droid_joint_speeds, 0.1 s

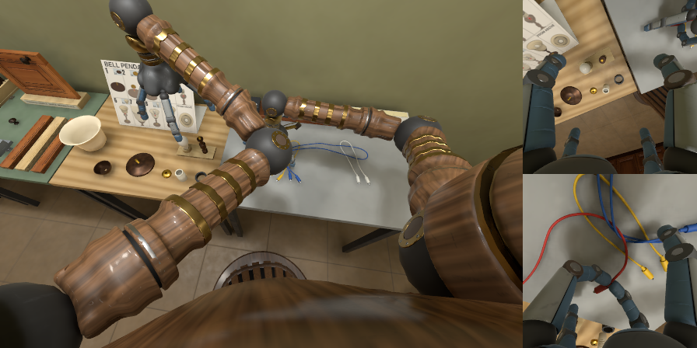R joints 47 63 -100 109 61 -88 -77, 603 -137 40, 2 3 -100, -78 62 1, 1, tips 0 -10 163, 115 0 177, -1 11 163, -116 0 177. L joints -54 69 69 107 -74 -116 44, 657 166 287, 0 0 -100, 0 -100 0, 195, tips 0 110 179, 110 0 179, 0 -110 179, -110 0 179. Torso joints 424. Base. Camera 102 -14 800, 47 -8 -88, -18 -98 0

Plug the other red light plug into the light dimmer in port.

[0.01, 0.00, 0.16, 0.04, 0.00, -0.10, 0.38, 1.00, 0.000, 0.000, 0.000, 0.000, 0.000, 0.000, 0.000, 0.000, 0.000, 0.000, 0.000, 0.000, 0.00, 0.00, 0.00, 0.00, 0.00, 0.00, 0.00, 0.00, 0.000, 0.000, 0.000, 0.000, 0.000, 0.000, 0.000, 0.000, 0.000, 0.000, 0.000, 0.000, 0.000, 0.000, 0.000, 0.00]
